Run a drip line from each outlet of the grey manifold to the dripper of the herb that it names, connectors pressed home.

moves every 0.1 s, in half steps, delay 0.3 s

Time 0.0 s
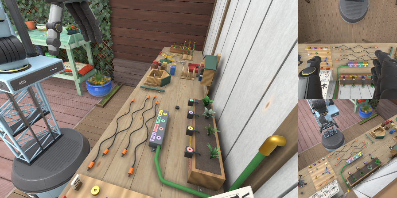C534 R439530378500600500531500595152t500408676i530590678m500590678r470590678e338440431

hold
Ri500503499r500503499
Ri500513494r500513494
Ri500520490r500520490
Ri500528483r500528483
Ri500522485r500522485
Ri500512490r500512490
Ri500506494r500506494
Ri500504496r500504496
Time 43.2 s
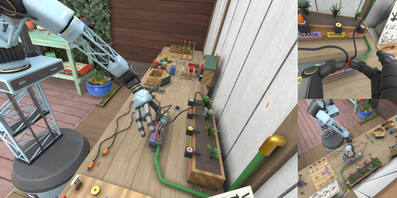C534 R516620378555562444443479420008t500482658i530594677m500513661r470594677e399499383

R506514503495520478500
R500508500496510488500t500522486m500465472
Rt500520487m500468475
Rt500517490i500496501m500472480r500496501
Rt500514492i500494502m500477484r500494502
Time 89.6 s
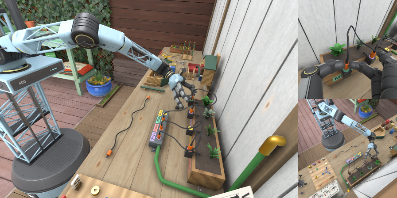C534 R568611424565537433429496430008t500481657i530594676m500513660r470594677e431531428

hold
R497508499
R497508499
R497508499
R500510500
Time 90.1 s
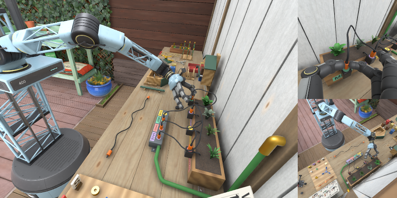C534 R568612424565536433429496430008t500482657i530594676m500513660r470594677e431531428

R498510501
R498512501
R497514499
hold
R498516501
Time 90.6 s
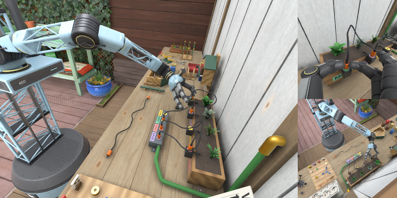C534 R568612424565536433429497430008t500482657i530594676m500513660r470594677e431532428

R498518501
R500518500
R497514499
hold
hold
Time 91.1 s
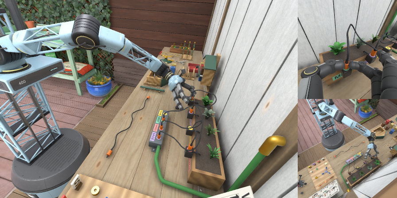C534 R568614424565536433429497430008t500482657i530594676m500513660r470594677e431532428

R498510501
R498504501
R498502501
R497500499
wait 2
R500500500
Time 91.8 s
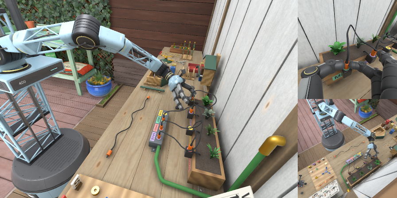C534 R568614424565537433429496430008t500482657i530594676m500513660r470594677e431532428

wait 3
Rt500514491m500479488
R498500501t500503499m500496499
Rt500499500m500499500
Rm500501500
R499500498t500499499
Rt500499499m500501499
Rt500496499i500502499m500504499r500502499
Rt500493500i500514493m500510500r500515492
Rt500492500i500520489m500509500r500520489
Rt500497500i500517490m500505500r500523486
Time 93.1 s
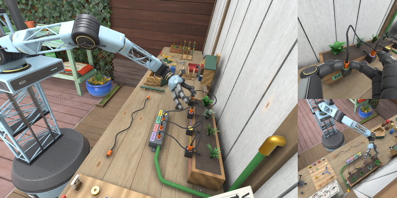C534 R568614424565537433429496430012t500479658i530594676m500514660r470594677e431532428

Rt500500501i500515490r500516489
Rt500502501i500512491r500510492
Ri500510493r500506495
hold
R496496505501502502500r500503497
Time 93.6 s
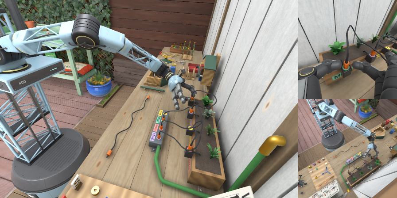C534 R568614424565537433429496430027t500473657i530617663m500523660r470620661e431532428

R484490518505504504500i500500499
R470484532515512510500r500502498
R450480543527522520500i500503497r500504497
R435486549536532528500
R426498549544536531500i500505496r500502498
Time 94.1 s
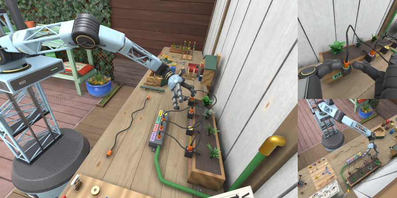C534 R566613426562539433428496431025t500474658i530622659m500523660r470622660e430529429

R424508545547538529500i500505496
R426516540551540527500i500503497
R426522540553542526500i500500499
R426526540555542522500i500501499
R428530539555542518500i500503497
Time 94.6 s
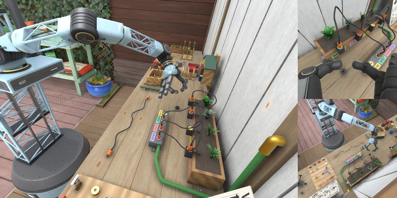C534 R550612437535569437413499450025t500474658i530624657m500523660r470625657e429526428

R427534537555542513500i500503497
R430536538556542511500i500504497
R428536539557542508500
R428538539556544504500i500503497
R429538541556544499500i500501499e452534369
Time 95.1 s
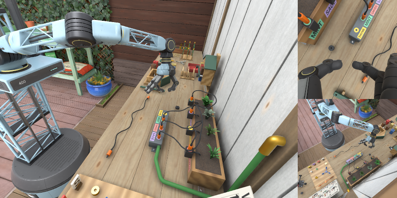C534 R529620450502596473401499488025t500474658i530622660m500523660r470625657e427530412

R430538538557542496500e443540365
R432538534555542493500e435544367
R445534528550538491500
R465528519536528492500
R485522506524518494500
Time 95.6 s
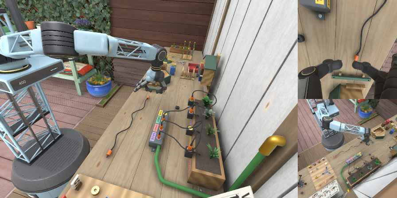C534 R511630461502598520403497525025t500474658i530625657m500523660r470625657e414536381

R496514502
R499506498506502499500
hold
hold
R499514503501498502500
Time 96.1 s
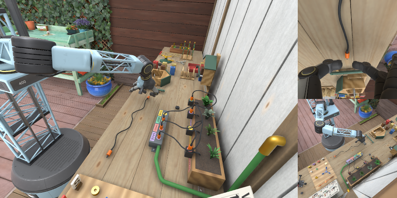C534 R505635465513591540409495541025t500474658i530625657m500523660r470625657e407542369

R500530504501494502500
R501544506
R501544502500496500500
R500534500
R500522500
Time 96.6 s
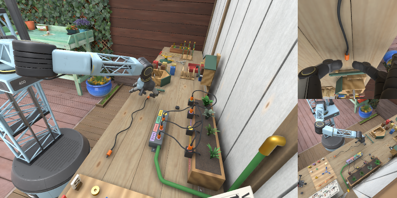C534 R505638466512590541408494540025t500474658i530625657m500523660r470625657e408545369

R500510500
hold
hold
R498506501t500502501m500497500
Rt500504501m500495500
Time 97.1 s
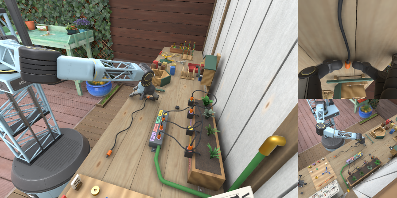C534 R505645466511590541408494538025t500475657i530625656m500523660r470625657e409549370

Rm500495500
Rm500495500
Rt500503501m500495500
Rm500495500
Rt500503501m500495500
Rt500499501m500499500
